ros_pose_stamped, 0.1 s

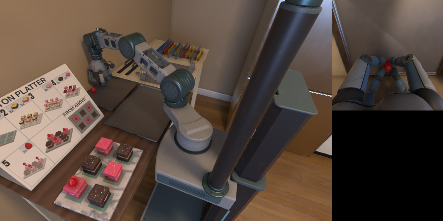R 694 -248 38, 0 0 -100, 71 70 0, 22, tips 0 -20 157, 20 0 157, 0 21 158, -21 0 157. Base. Camera 19 500 645, 24 -72 -66, -93 -36 5
pose: {position: {x: 0.6936, y: -0.2476, z: 0.0375}, orientation: {x: 0.386, y: 0.922, z: -0.001, w: 0.001}}
gripper: {position: 0.0223}
thumb: {thumb_x: 0.0000, thumb_y: -0.0199, thumb_z: 0.1572}
index: {index_x: 0.0202, index_y: 0.0000, index_z: 0.1574}
middle: {middle_x: 0.0000, middle_y: 0.0213, middle_z: 0.1576}
ring: {ring_x: -0.0214, ring_y: 0.0000, ring_z: 0.1573}
base: {forward: 0.0000, left: 0.0000, turn_left: 0.000}

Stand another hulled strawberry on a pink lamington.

pose: {position: {x: 0.6749, y: -0.2298, z: 0.0644}, orientation: {x: 0.378, y: 0.926, z: -0.001, w: 0.001}}
gripper: {position: 0.0071}
thumb: {thumb_x: 0.0000, thumb_y: -0.0163, thumb_z: 0.1557}
index: {index_x: 0.0135, index_y: 0.0000, index_z: 0.1546}
middle: {middle_x: 0.0000, middle_y: 0.0147, middle_z: 0.1549}
ring: {ring_x: -0.0147, ring_y: 0.0000, ring_z: 0.1547}
base: {forward: 0.0001, left: 0.0000, turn_left: 0.000}
